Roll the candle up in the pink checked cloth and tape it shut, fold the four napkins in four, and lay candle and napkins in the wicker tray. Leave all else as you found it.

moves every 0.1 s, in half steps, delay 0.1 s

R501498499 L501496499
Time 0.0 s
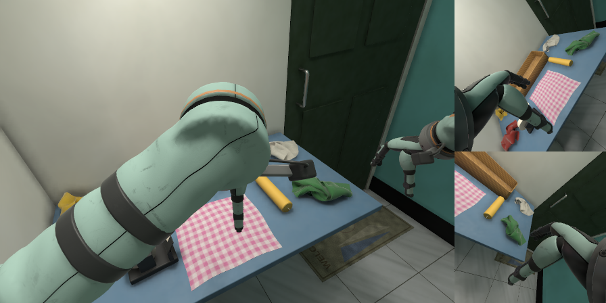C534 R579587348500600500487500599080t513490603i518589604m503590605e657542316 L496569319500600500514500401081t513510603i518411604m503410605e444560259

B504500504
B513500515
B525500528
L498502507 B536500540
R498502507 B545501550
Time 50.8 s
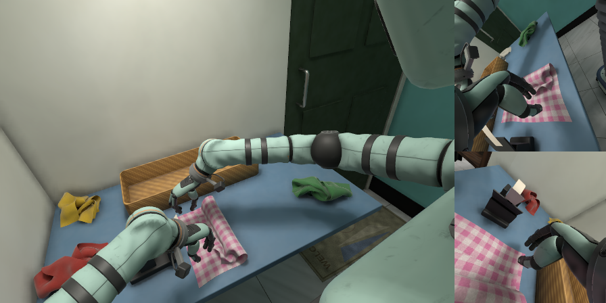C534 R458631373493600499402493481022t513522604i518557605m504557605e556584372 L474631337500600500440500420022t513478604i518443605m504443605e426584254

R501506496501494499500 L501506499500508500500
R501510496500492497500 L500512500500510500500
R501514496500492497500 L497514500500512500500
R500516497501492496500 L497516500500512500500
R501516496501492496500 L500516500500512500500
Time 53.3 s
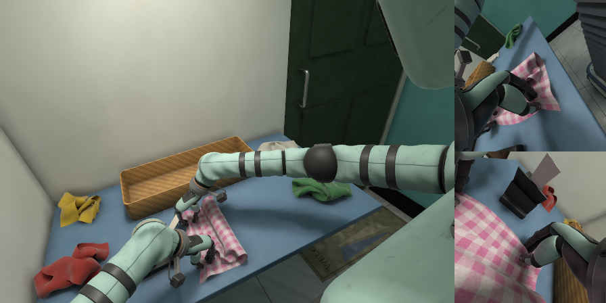C534 R459644372499600500405500470011t512527604i518550606m504552605e550589365 L473644339500600500427500432010t512473604i518450606m504450605e429593257

R508498500t500504500i500494500m500495500 L504500501t500495500i500507500m500505500
Rt500504500i500494500m500495500 L503500500t500495500i500507499m500505500
R506500500t500505500i500493499m500495500 Lt500495500i500507498m500505500
Rt500506500i500493498m500495500 Lt500494500i500506498m500505500
Rt500506500i500494498m500495500 Lt500493500m500506500
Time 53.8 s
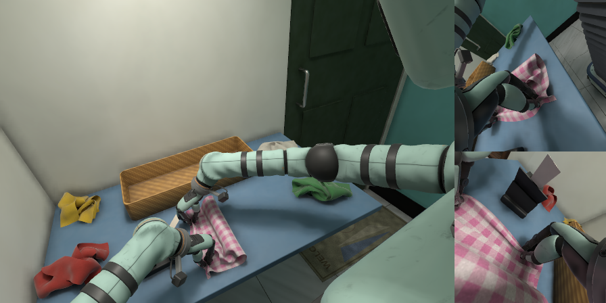C534 R460644373500600500405500470000t513531605i518543606m504545605e552589366 L474644339500600500427500432000t512468605i519458605m503457606e430594257

Rt500501500m500495500 Lt501493498i499503499m500503499
R501500499t500503499i499498499 Lt502484494i498509496m500506497
Rt501512496i499493497m500497498 Lt503477490i497515493m501508495
Rt502521492i498488495m500495496 Lt504475489i497516493m501509495
Rt503526489i498485493m500493495
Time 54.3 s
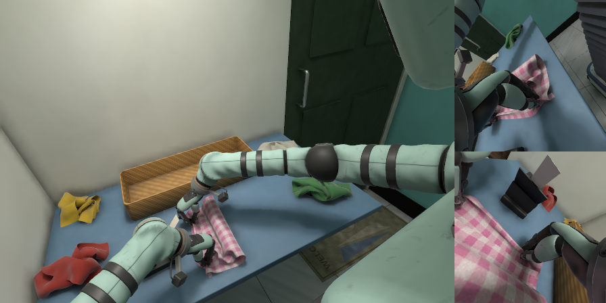C534 R460644373500600500405500470000t513532605i518542605m503542606e551589366 L474644339500600500427500432000t511467605i518458605m503459606e430594257

R503500500m501493496
hold
hold
Lt504475489
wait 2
R503496500 L501498499
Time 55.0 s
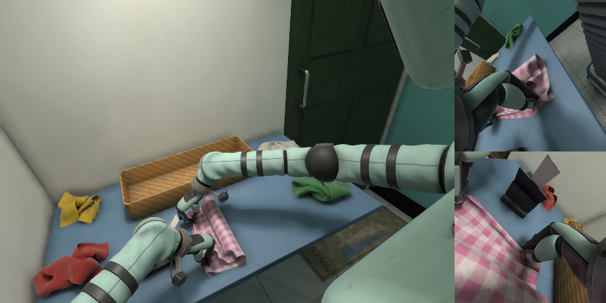C534 R460644373500600500405500470000t513533605i518542606m505541605e551589366 L474644339500600500427500432000t511467605i518459605m503460605e430594257

R503492500499498501500 L503494500499500501500
R504486499499498504500 L506486500497502503500
R507480499498500507500 L507480499497502506500
R508478500498500507500 L508480500496500507500
R510478499498498507500 L510478502494502506500
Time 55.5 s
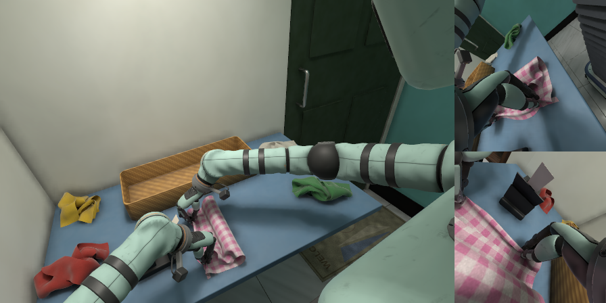C534 R460641373496600499405496469000t513533605i518542606m505541605e554590368 L474641339497600498426496432000t511467605i518459605m503460605e429592259

R510478502497498508500 L510478502494502506500
R510480502496498510500 L510480502494502508500
R511480503496498510500 L511482503494502508500
R515480504496496510500 L513482504493502507500
R517482506496496510500 L515482504493504507500
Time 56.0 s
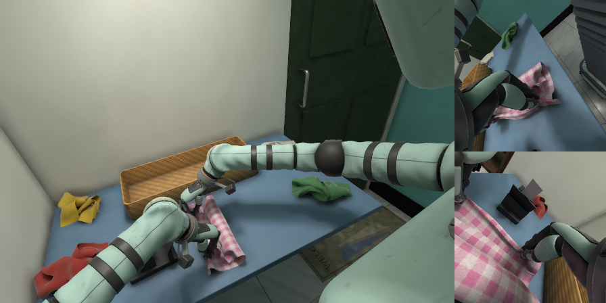C534 R462636374488599496406488467000t513533605i518542606m505541605e559591371 L476636340491599492426488434000t511467605i518459605m503461605e428588265

R517484506496496510500 L518482505491504508500
R518486507497496511500 L520484506491504508500
R517486506497498511500 L520486506491504508500
R518486507496498510500 L520486506493504510500
R518486507494496511500 L520486506493504510500
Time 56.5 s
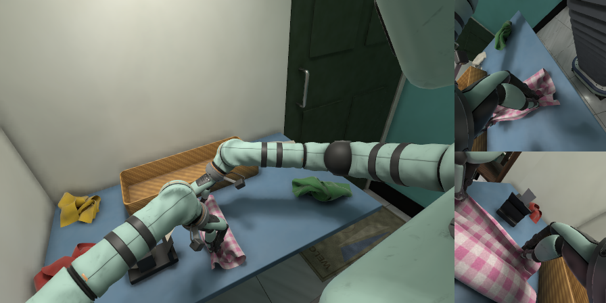C534 R466633376479597492409477465000t513533605i518542605m505541605e566594374 L481633342482597485425477439000t511467605i518459605m503460605e429585274

R518488507496496513500 L520488506493504510500
R520490509496496513500 L520490506493504510500
R520492509494496511500 L520492506493504510500
R520496509494498511500 L521494507493504510500
R520498506496498513500 L521496507493504510500
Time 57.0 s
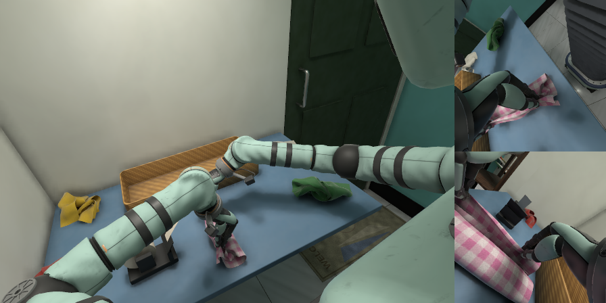C534 R470631378469594487414466463000t513533605i518542605m505541605e573598376 L485630344472594479425465444000t511467605i518459605m503460605e431581285

R520498506496498513500 L520498506493504510500
R520500509496498510500 L520500506493502510500
R518500507496496510500 L521500507494502508500
R517500506496496510500 L517500506496502507500
R514502503497498506500 L513500502497502506500
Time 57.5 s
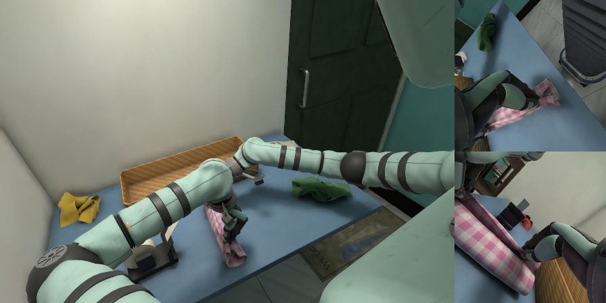C534 R474631380459589482419455463000t513533605i518542605m505541605e578603375 L490631346464589474427455449000t511467605i518459605m503460605e436579295

L508500500
R501496499499500501500 L503498500499500501500
R501496499
hold
hold
hold
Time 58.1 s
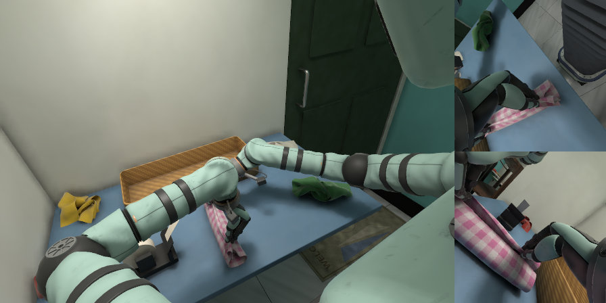C534 R476631381457588480420453463000t513533605i518542605m505541605e580605374 L491631346461588473428453450000t511467605i518459605m503460605e438579298

hold
L501498496
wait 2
R503496500 L504498499
R507498502 L508498500
R511498503500500503500 L510498502500502500500
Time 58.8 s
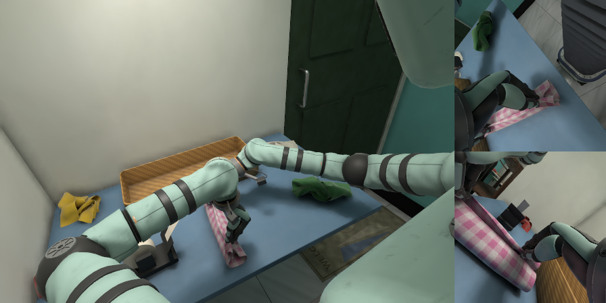C534 R476631381458588480420453463000t513533605i518542605m505541605e580605374 L491631346461588473428453450000t511467605i518459605m503460605e438579298

R513498504 L513498502499504501500
R514498506500500503500e506498503 L516500502
R514500506499500504500 L514500503500502503500
R513500504 L514500503
R513502504500500503500 L514502503500504500500
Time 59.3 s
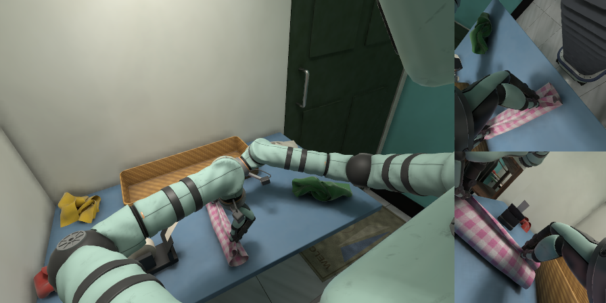C534 R479632382455587479421451463000t513533605i518542605m505541605e583606374 L494632347460587473427451452000t511467605i518459605m503460605e440579301

R513502504499500504500 L513504502
R513504504 L513504502499502501500
R513506504499500501500 L513504502499504501500
R511506506500500503500 L511506503
R508504503500500503500 L508506500499502501500
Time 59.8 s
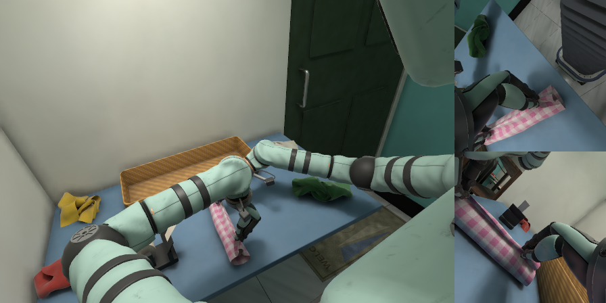C534 R482633383453586478422448464000t513533605i518542605m505541605e585608374 L497633349458587474426451455000t511467605i518459605m503460605e443580304

R507504502 L506502500
L503500500
hold
hold
hold
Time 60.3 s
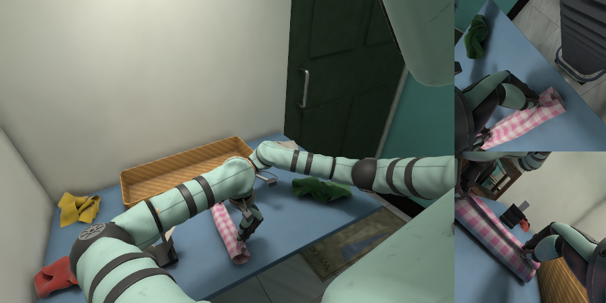C534 R483634384452585478423447464000t513533605i518542605m505541605e586609373 L499635349457586474426450456000t511467605i518459605m503460605e444581305

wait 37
Rt502524490m499494497 L503498497
R503502500t501516493i498491496m499499498 L504498499501500499500t503483493i498508496m501502498
R506502500500500497500t500502498i499505500m499508500 L506498500t502498498i499495500m500492500
R507502502501500496500t500491499i500513500m500513500 L506500500501500499500t502509499i500486501m500488500
R507500502t500489499i501515500m500514501 L506500500503500497500t502511500i500486500m500487500
R506498500503500497500t500488500i501512499m500511501 L506498500503500497500t501512500i500488499m500488500
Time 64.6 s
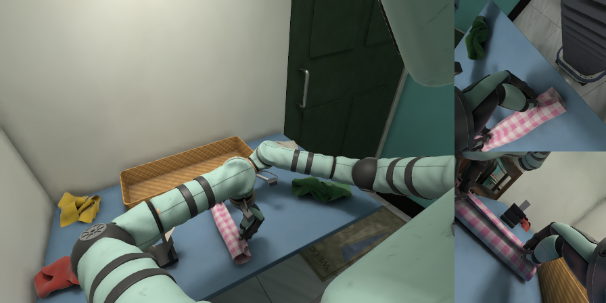C534 R484635385453586478422448464002t513533604i517547606m503547604e587609374 L499635350458587474425451455000t512467604i518454605m503454605e444581305

R506498500t500494501i500504500m500504501 L506498500t500506500i500495499m500494500
R504496499t500498500 L506498500501500499500t500502500i500499500
Ri500498500m500499500
Rt500501500 Lt500499500
Ri500499500
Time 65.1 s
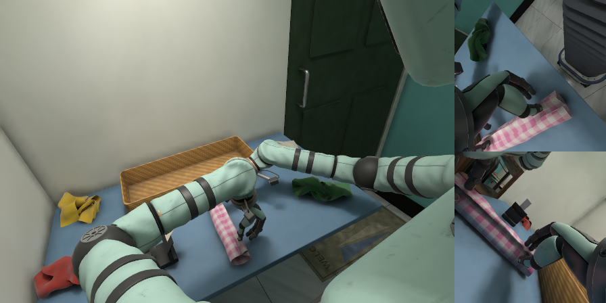C534 R485635385454586479422450464021t512523604i518556605m503556605e588608374 L501635350460588476424453455021t513477604i518444605m503444605e445582305

Lm500501500
hold
hold
hold
R499498499
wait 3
R504496499500500497500 L504498499501500499500
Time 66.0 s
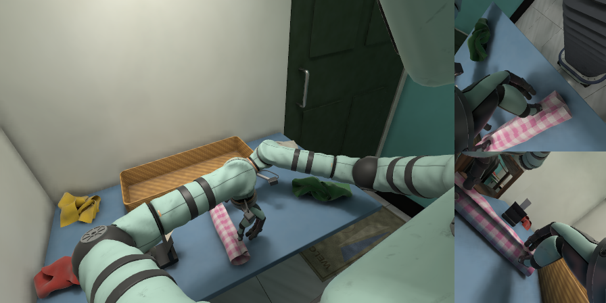C534 R484635385454586479422450464020t512523605i518556605m503556605e587608374 L501635350460588476424453455020t513477604i518444605m503445605e445582305

R508498500501500496500 L508500500503500494500
R511500503503500494500 L510500502504500493500e502522493
R513502504504500490500 L511500503506500492500
R515502504504500490500 L513504504506500489500
R515504504504500490500 L514504506507500487500
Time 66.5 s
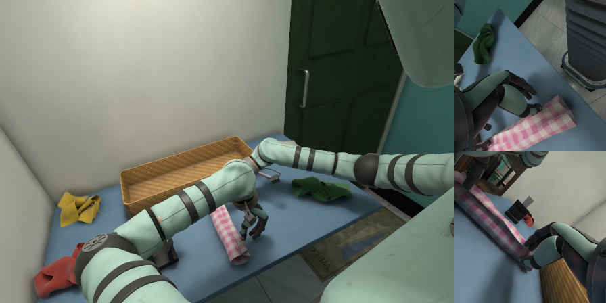C534 R487636386460590481419455462020t512523605i518556605m503556605e588607375 L503636351465591479422459453020t513477604i518444605m503445605e445586304

R515506504506500489500 L514506503507500490500
R514508503507500487500 L514508503507500490500
R513506502506500486500 L514506503507500487500
R513500504504500487500 L513502504507500487500
R515494504506500489500 L513496504509500486500
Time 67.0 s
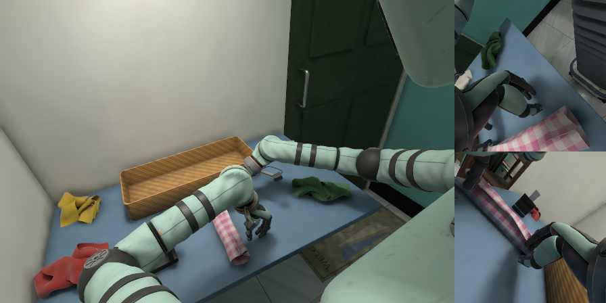C534 R491638388470594486414467461020t512523605i518556605m503556605e590604378 L507639353476596485418472451020t513477604i518444605m503445605e445591301

R515490504507500487500 L515492504510500485500
R511488503507500487500 L513488502509500486500
R507484502504500490500 L506486500509500489500
R504482499503498492500 L503484500507500490500
R506482497502498493500 L503482500504500490500
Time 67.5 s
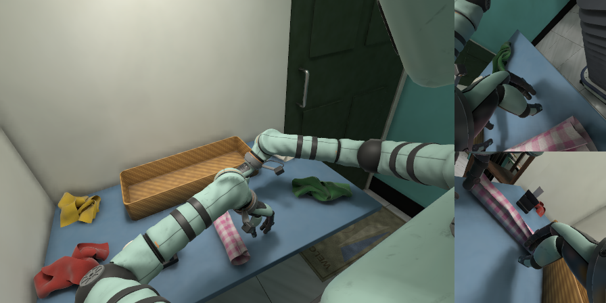C534 R494636390480598491411478459020t512523605i518556605m503556605e591599381 L510636355488599493415486449020t513477604i518444605m503445605e444596297

R504480496503500494500 L503480497504500493500
R503478497 L503478497503500494500
R503482497500500497500 L501482499501500496500
R501486496 L501486499
hold
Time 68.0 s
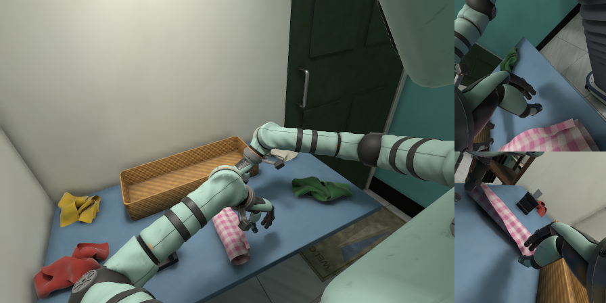C534 R495632389484598492411483459020t512523605i518556605m503556605e591595383 L511632355494600496415493449020t513477604i518444605m503445605e443595295

R501494499
hold
hold
hold
hold
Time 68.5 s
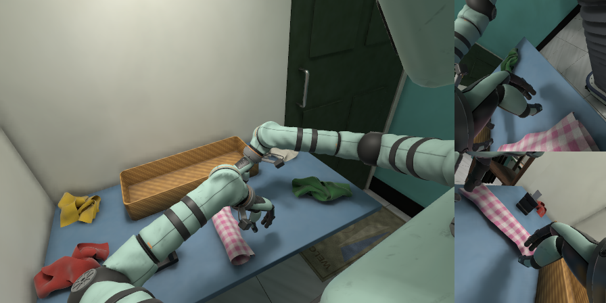C534 R495631389484598492411483459020t512523605i518556605m503556605e591594383 L511631355494600496415493449020t513477604i518444605m503445605e442595295

hold
hold
hold
hold
hold
R501494496t500495500i500505500m500505500 L500486492503498497500
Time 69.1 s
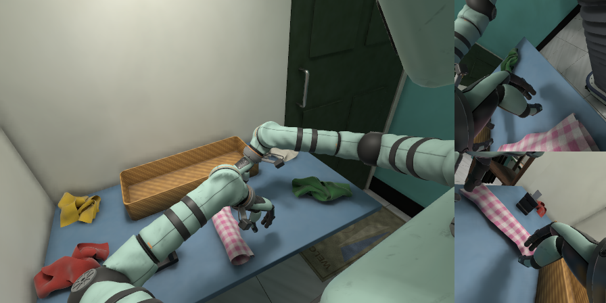C534 R495631389484598492411483459020t512523605i518556605m503556605e591594383 L511631355494600496415493449020t513477604i518444605m503445605e442595295

R501492496501500499500t500490500i500511500m500510500 L497476483504494496500
R501490496503500497500t500485500i500515500m500515500 L495468474504492493500
R503488494503500497500t500486500i500513500m500513500 L491462467504488493500
R503490492501500496500 L486466463503486494500
R503492489501500496500 L484472463500486497500
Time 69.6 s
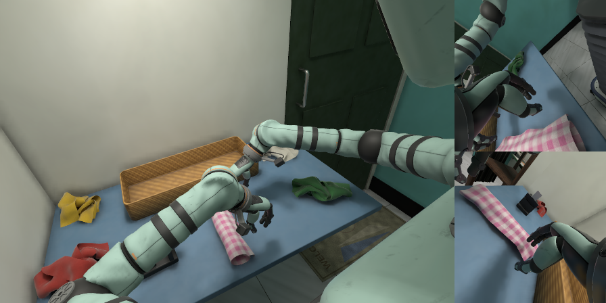C534 R495630389486599494410485458050t512508605i518571606m503571605e591593384 L509624349499600500419499442020t513477604i518444605m503445605e438593289

R504492487501500496500 L478478463500486500500
R507494485501500496500 L472482463500486500500e478490454
R507494482 L467484460500484500500e477490447
R507494482503500497500 L461486460500484500500
R507494482501500496500 L460488461499484499500
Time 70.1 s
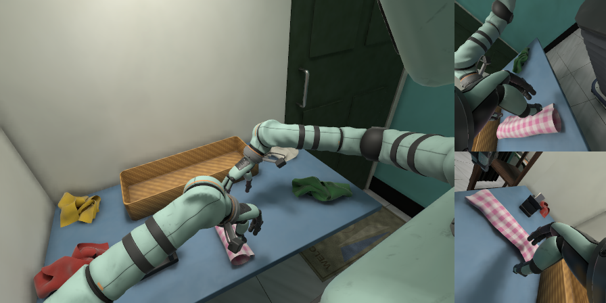C534 R497629385490599495410489458055t512505605i518573605m503573605e592592384 L501619339500600500428500430020t513477604i518444605m503445605e431589277

R507494479501500496500 L457488461497484500500
R507496479 L458492463499484501500
R507496479501500496500 L458494463500484500500
R509498480501500496500 L460496464500484500500
R507498482501500496500e500490503 L461498465499484501500
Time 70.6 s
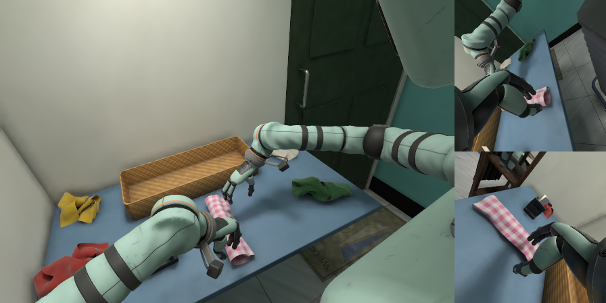C534 R499628380494600497409493458055t512505605i518573605m503573605e594590385 L489617328501600500440501420020t513477604i518444605m503445605e426581258

R507500482501500496500 L460498467499484501500e500472439
R506498480501498496500 L458498468500484500500e505488434
R507500482503498494500 L459498470500484500500e515522435
R507500482503500494500 L461496471499486501500e519538442
R506500486 L468498475499488501500e515522455
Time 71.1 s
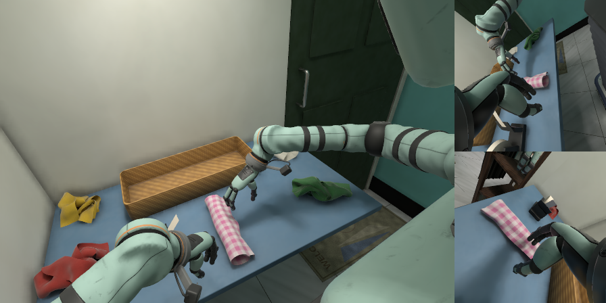C534 R500629375498600500409498458055t512505605i518573605m503573605e594588386 L477617320501600500453500412020t513477604i518444605m503445605e427577239

R504500490500500497500 L479500484499492501500e506498472
R503498494 L490498493500496503500
hold
L503496500500500500500
hold
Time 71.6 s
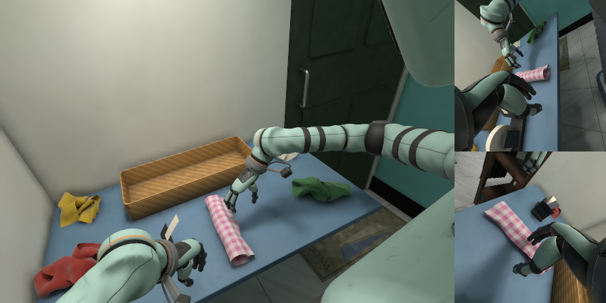C534 R501629373500600500409500458055t512505605i518573605m503573605e593588386 L473618317500600500458500409020t513477604i518444605m503445605e429579231

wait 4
R504498501
hold
hold
hold
R500498497
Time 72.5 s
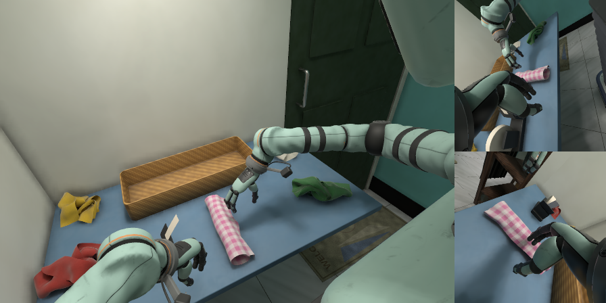C534 R501629373500600500409500458055t512505605i518573605m503573605e594588386 L473617317500600500458500409020t513477604i518444605m503445605e429579231

R497502494500502500500
R496504493500504500500
R496506493500504500500
R493508493501504501500
R493508493
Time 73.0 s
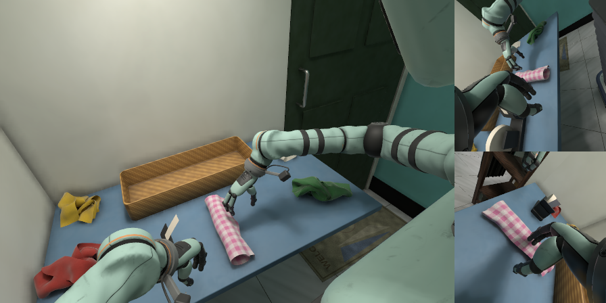C534 R499631372500600500408500460055t512505605i518573605m503573605e593589386 L473617317500600500458500409020t513477604i518444605m503445605e429579231

R493508493500502500500
R493508493500504500500
R496506496
R499504499
R500500497
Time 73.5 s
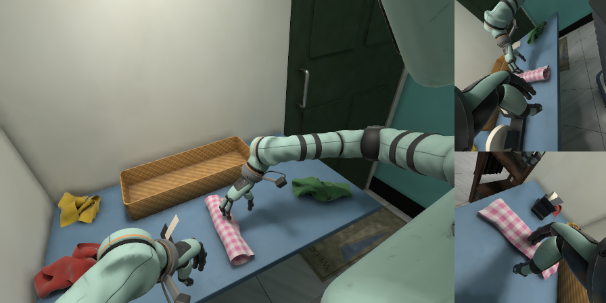C534 R497634371500600500407500462055t512505605i518573605m503573605e591591385 L473617317500600500458500409020t513477604i518444605m503445605e429579231

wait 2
R503498500
hold
R501496499
R497494497
R493494496
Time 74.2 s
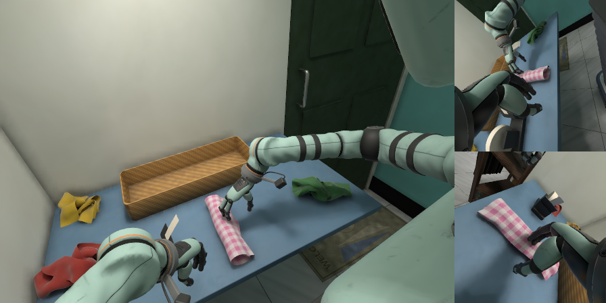C534 R497634370500600500407500462055t512505605i518573605m503573605e590591384 L473617317500600500458500409020t513477604i518444605m503445605e429579231

R492494494
R492494494
R492494494
R492494494i500501500
R489494494
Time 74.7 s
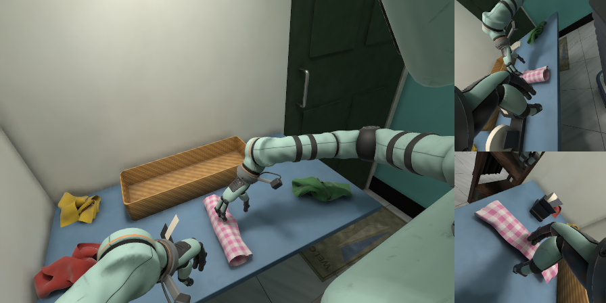C534 R494633369500600500407500463055t512505605i518573605m503573605e587591384 L473617317500600500458500409020t513477604i518444605m503445605e429579231

R489494494
R492496494
R492496494
R489496494
R489496494
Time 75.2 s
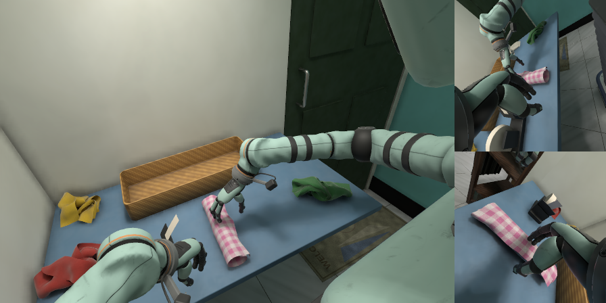C534 R490633368500600500407500462055t512505605i518573606m503573605e584590383 L473617317500600500458500409020t513477604i518444605m503445605e429579231

R492496494
R492496494
R490498493
R490498493
R490496496
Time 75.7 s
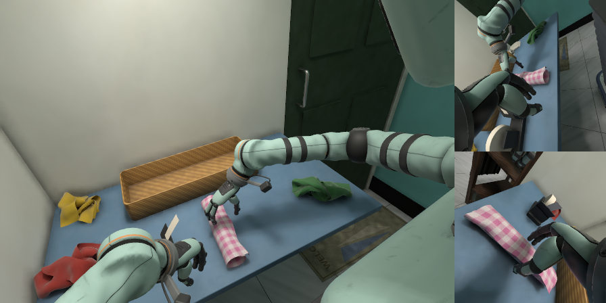C534 R487633366500600500407500462055t512505605i518573605m503573605e580590382 L473617317500600500458500409020t513477604i518444605m503445605e429579231

R490498496
R490498493
R490498493
R492500494
R492500494
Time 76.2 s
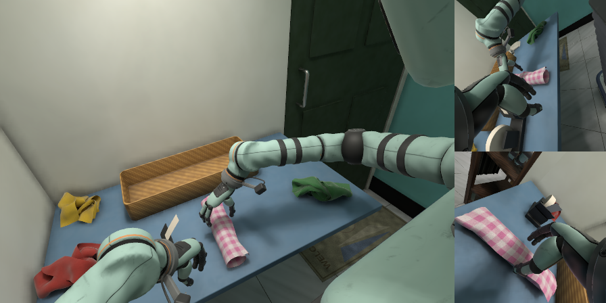C534 R483633365500600500407500462055t512505605i518573605m503573605e577590381 L473617317500600500458500409020t513477604i518444605m503445605e429579231

R492500494
R494498497
R497498497
hold
R501496499
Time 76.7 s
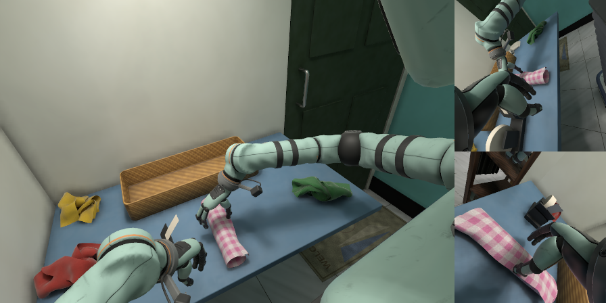C534 R481634364500600500407500462055t512505605i518573605m503573605e574590380 L473617317500600500458500409020t513477604i518444605m503445605e429579231

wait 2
R501496499t500502500i500498500m500497500
R501494499t500508500i500492500m500492500
R503490497t500511500i500489500m500489500
R503488497t500502500i500499500m500499500
Rt501508499i500495499m500497499
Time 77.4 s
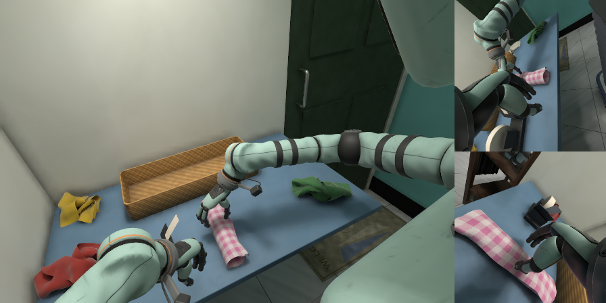C534 R481633364500600500407500463040t512513605i518565606m503565605e574590380 L473617317500600500458500409020t513477604i518444605m503445605e429579231

R501494499t500502500i500497500m500497500
Rt500504500i500495500
R501496496t500504500i500497500m500498500
R501498496t501513498i499492499m500496499
R501500499t500501500i499500500m500499500
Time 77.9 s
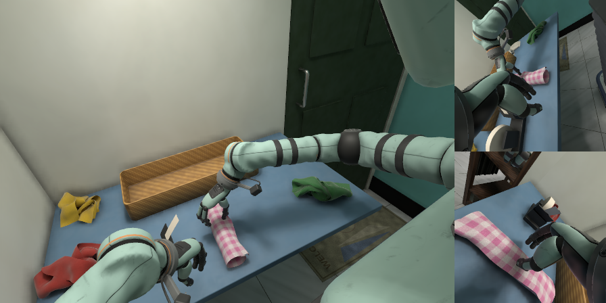C534 R480632363500600500407500463031t513517605i518561605m503562605e574590380 L473617317500600500458500409020t513477604i518444605m503445605e429579231

R501504499i500501500
R501504499m500502501
R501504499m500501500
R501502499i500501500
Rt500499500
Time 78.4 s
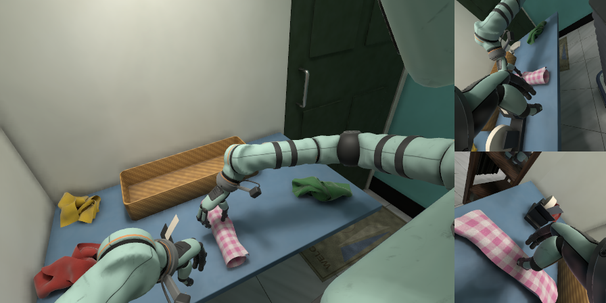C534 R480634363500600500407500462031t512518605i518561605m503562605e573590380 L473617317500600500458500409020t513477604i518444605m503445605e429579231

hold
L501498499
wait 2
R501500499
R501502499
R500502497t501500500
R497500497
R496500496
R494500494
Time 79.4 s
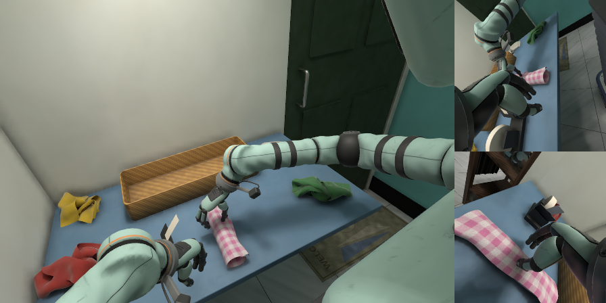C534 R479634363500600500407500463033t512516604i518562605m503561605e573590379 L473617317500600500458500409020t513477604i518444605m503445605e429579231

R492500494
R492500494t501502500
R493500496
R493500496t501503500
R494500494
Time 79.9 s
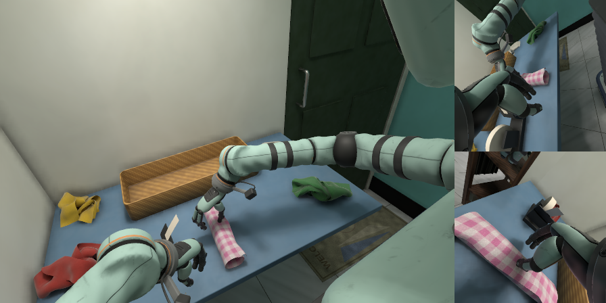C534 R477634362500600500407501462033t513516604i518562605m503561605e570590378 L473618317500600500458500409020t513477604i518444605m503445605e429579231

R496500496
R494500497
R496500496
R496500496
Rt500498501
